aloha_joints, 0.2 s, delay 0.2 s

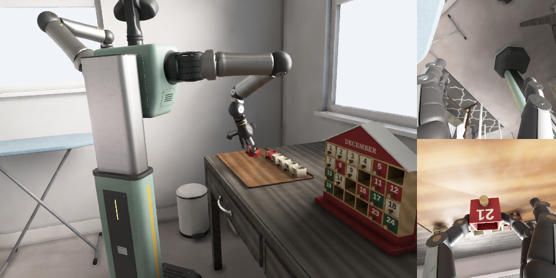R joints 93 63 -122 125 -68 -38 115, 433 -367 884, 29 -24 -93, 80 58 10, 41, tips 0 -30 145, 23 78 145, 0 28 146, -23 78 145. L joints 8 132 0 125 -70 39 -141, 360 431 1196, 0 0 -100, 0 -100 0, 126, tips 0 76 145, 23 -74 147, 0 -74 147, -23 -74 147. Torso joints 794. Base. Camera -940 -756 1303, 88 41 -24, 40 -91 -5
[0.142, 2.307, 0.003, 2.180, -1.226, 0.679, -2.462, 1.00, 0.000, 0.076, 0.145, 0.023, -0.074, 0.147, 0.000, -0.074, 0.147, -0.023, -0.074, 0.147, 1.617, 1.104, -2.131, 2.184, -1.183, -0.657, 2.001, 0.32, 0.000, -0.030, 0.145, 0.023, 0.078, 0.145, 0.000, 0.028, 0.146, -0.023, 0.078, 0.145, 0.794, 0.000, 0.000, 0.000]

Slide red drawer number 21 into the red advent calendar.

[0.143, 2.307, 0.003, 2.181, -1.226, 0.679, -2.462, 1.00, 0.000, 0.076, 0.145, 0.023, -0.074, 0.147, 0.000, -0.074, 0.147, -0.023, -0.074, 0.147, 1.537, 0.838, -2.234, 2.166, -1.394, -0.904, 2.297, 0.20, 0.000, -0.019, 0.142, 0.023, 0.078, 0.145, 0.000, 0.012, 0.142, -0.023, 0.078, 0.145, 0.795, 0.000, 0.000, 0.000]
